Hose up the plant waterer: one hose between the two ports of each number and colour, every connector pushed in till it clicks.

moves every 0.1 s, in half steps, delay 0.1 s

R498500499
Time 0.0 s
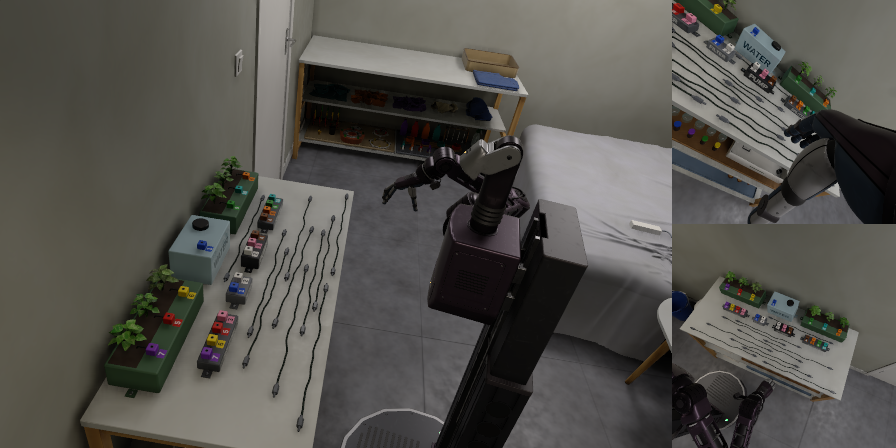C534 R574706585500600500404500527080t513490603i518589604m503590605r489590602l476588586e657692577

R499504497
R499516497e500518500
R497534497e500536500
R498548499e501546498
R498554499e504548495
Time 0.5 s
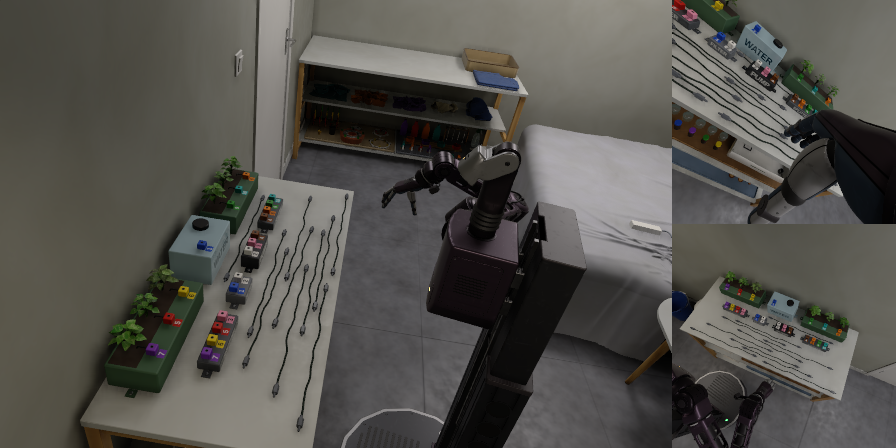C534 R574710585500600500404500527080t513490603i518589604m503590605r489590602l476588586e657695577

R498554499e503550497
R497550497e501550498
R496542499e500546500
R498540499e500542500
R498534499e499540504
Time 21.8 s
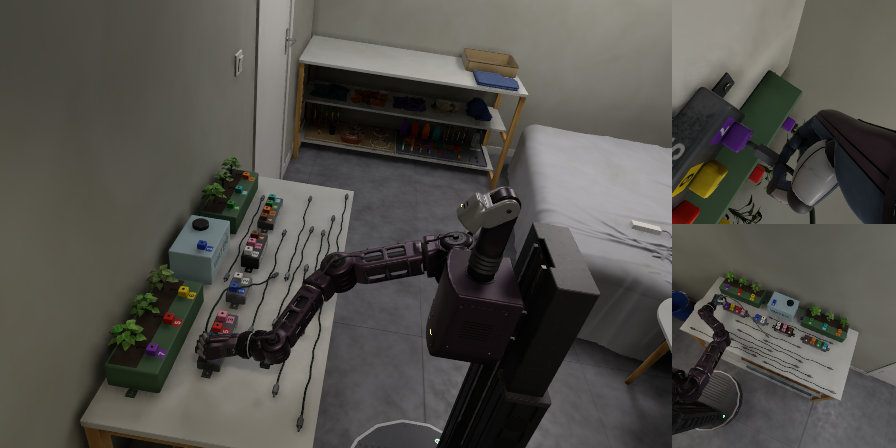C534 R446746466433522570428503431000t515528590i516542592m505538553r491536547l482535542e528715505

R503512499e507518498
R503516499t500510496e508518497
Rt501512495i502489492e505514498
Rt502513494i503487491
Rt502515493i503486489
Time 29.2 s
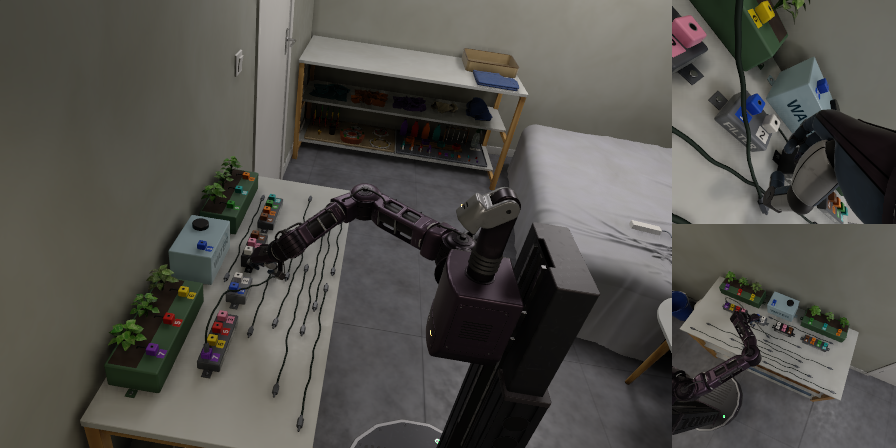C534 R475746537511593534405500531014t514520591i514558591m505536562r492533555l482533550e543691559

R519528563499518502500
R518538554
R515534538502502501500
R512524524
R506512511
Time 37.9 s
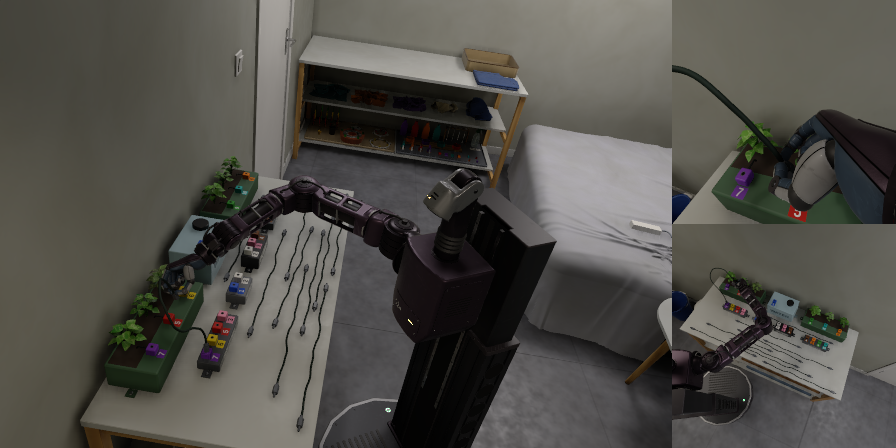C534 R423725478494561421400501509000t515530590i516544592m506538553r491536547l482536543e498690556

R455532438486502503500
R480532445
R494530459
R497532469
R499526485
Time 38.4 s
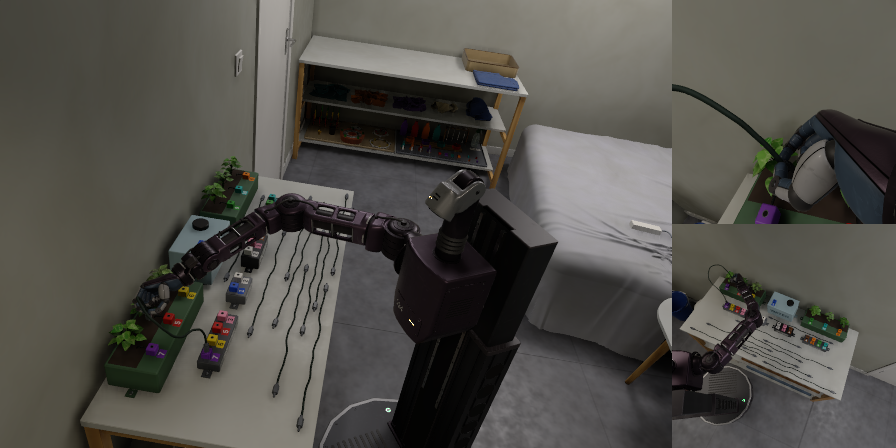C534 R412730464490550414401499510000t514530590i516544592m506538553r491537547l482536542e491696540

hold
hold
R505504498
R510488497e504486512
R529472496503498497500e506470524
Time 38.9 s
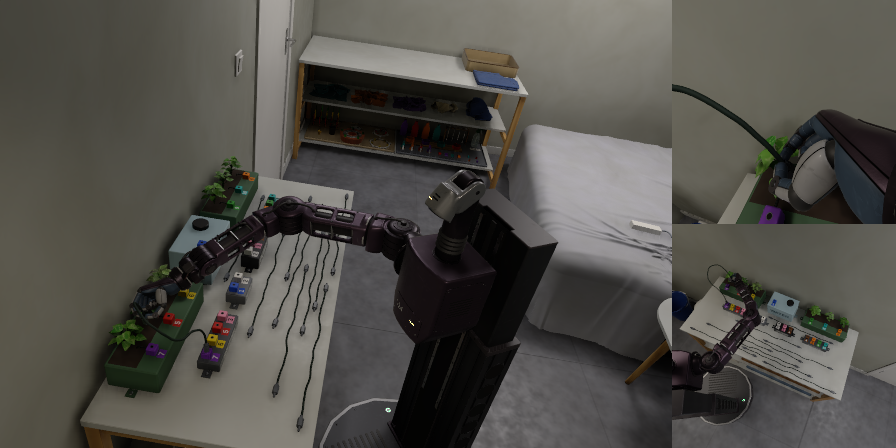C534 R411731462490552415401499511000t514530590i516544592m506538553r491537547l482536542e490696538

R557464492512496496500t502513493i503488492m500500499e510466534
R583470489525496497500t501508496i502492495e516470543
R601480488533496498500t501510495i502490494e516472541
R606486487535496498500t502512494i503489493
R608488486537496497500t502514492i503487491
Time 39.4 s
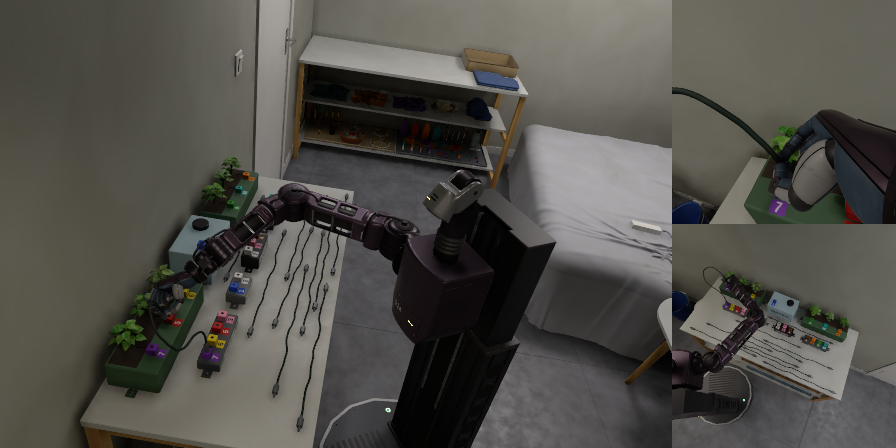C534 R423725462493561421400500509000t514530590i516544592m506538552r491537547l482536543e493689546

R608490488540496496500t502515492i503486490m500500501
R608490488540494496500t502517490i503485488
R608490492540494496500i504484488e502456490
R604490502540494496500e502452488
R586492533539496498500e510458506
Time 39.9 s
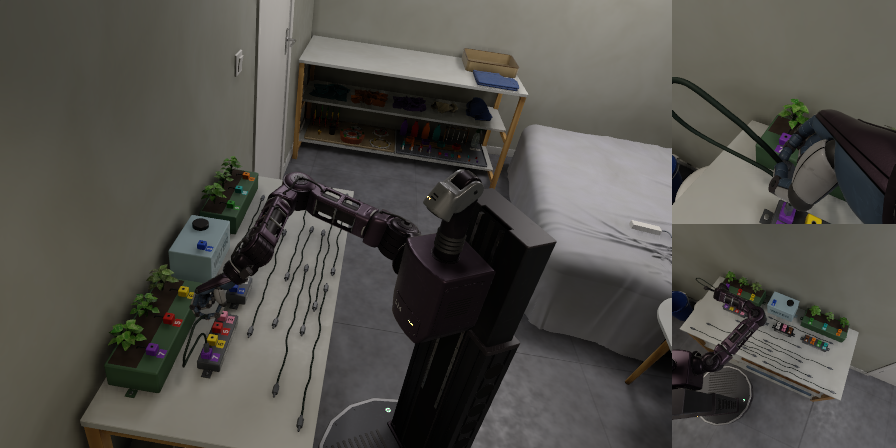C534 R450723460496583444400500506000t515530590i516544592m506538553r491537547l482536543e494681547

R565494566542496497500e520460525
R537498592542496497500e531458542
R518498597540494496500e537458544
R506500584533496498500e532472540
R502500561524498499500e521488529
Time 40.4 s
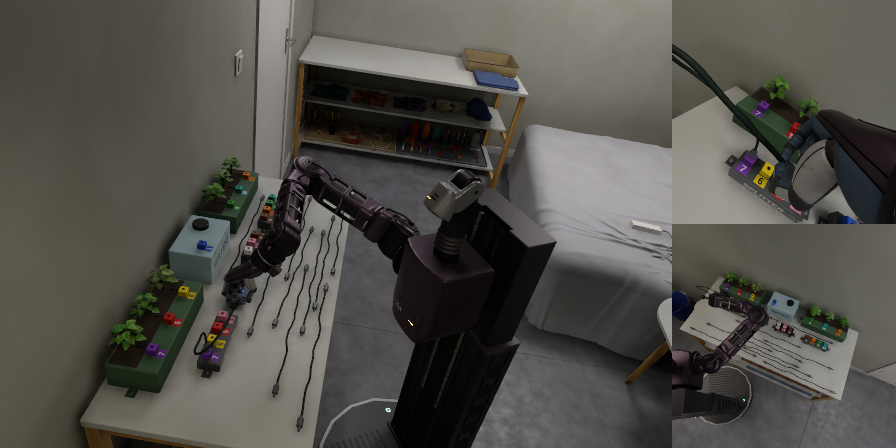C534 R466721477499597477400499502000t515530590i516544592m506538553r491537547l482536543e500670553

R502500533515498499500
Rt502515492i503486490
R502500501503500499500t501510495i502490494m500501499
Rt501508496i502492495
hold
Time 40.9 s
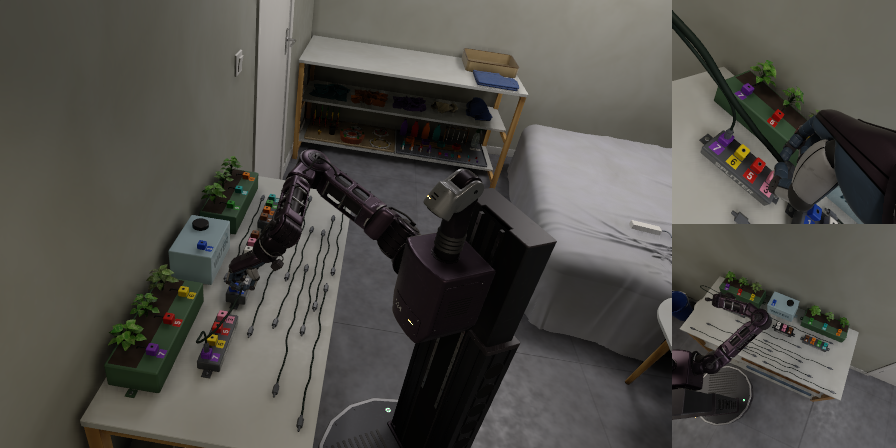C534 R466721486500599489400500501000t515530590i516544592m506538553r491537547l482536543e503668557

hold
hold
hold
hold
hold
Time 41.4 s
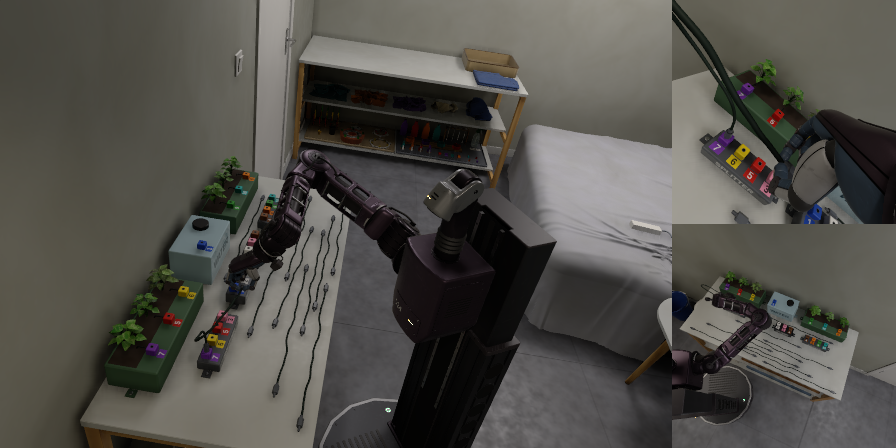C534 R466721486500599489400500501000t514529591i516544592m506538552r491537547l482536543e503668557

hold
hold
B499501496
B497505486
B495510471
B492515456
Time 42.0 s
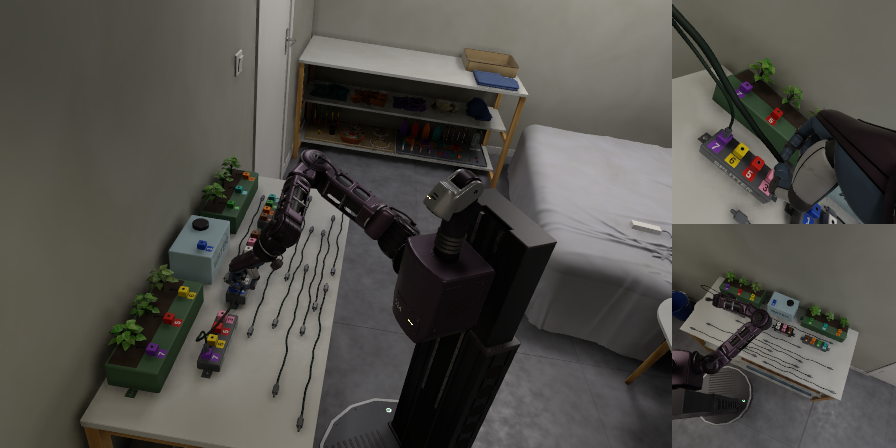C534 R466722487500599489400500503000t514529591i516544592m506538552r491537547l482536543e504668558

B490519444
B488522434
B487524426
B487525424
B487525425
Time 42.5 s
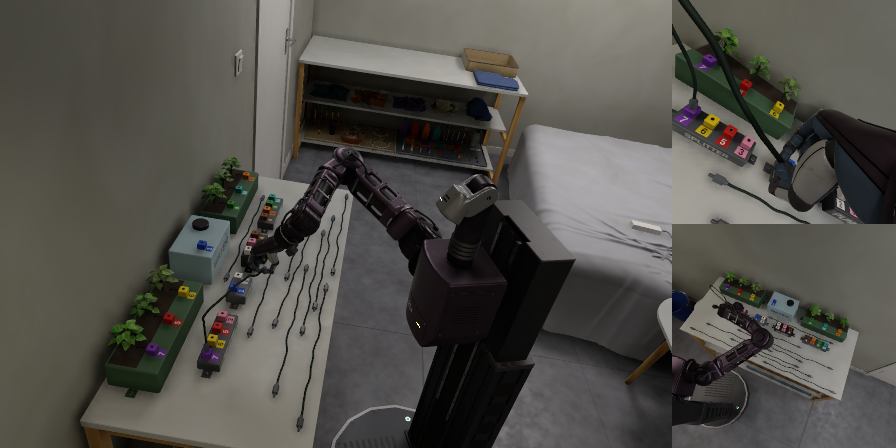C534 R476721504498599489402500520000t514529591i516544592m506538552r491537547l482536543e529668568

B488524430
B489521437
B491517448
B493512461
B495507477
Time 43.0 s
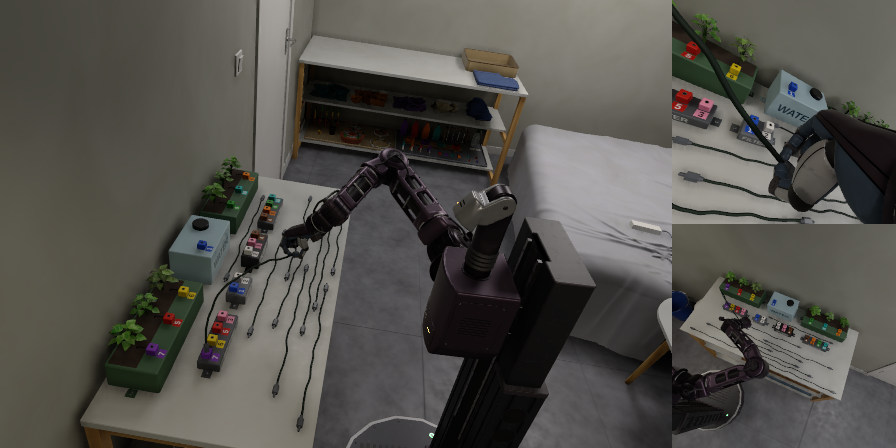C534 R496721526495599490411500546000t514529591i516544592m506538552r491537547l482536543e561669573

hold
hold
hold
hold
hold
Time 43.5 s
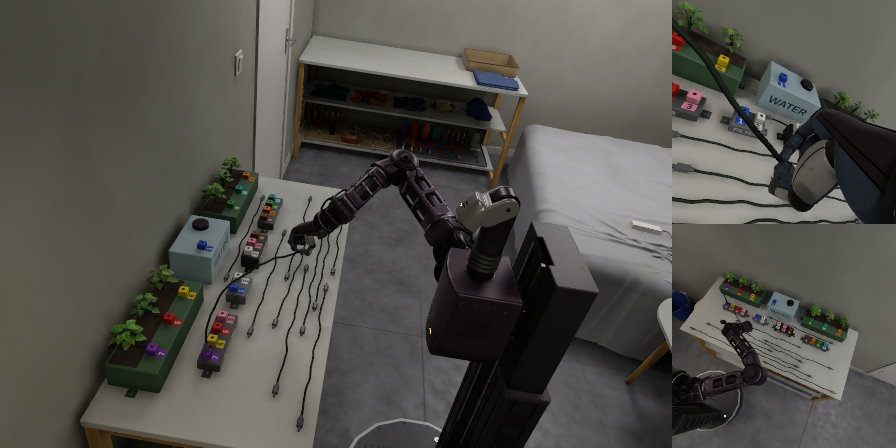C534 R499721529494599490413500549000t514529591i516544592m506538552r491537547l482536543e566669574

hold
hold
R488514515508498497500
R473530530516498491500
R457550550527496487500
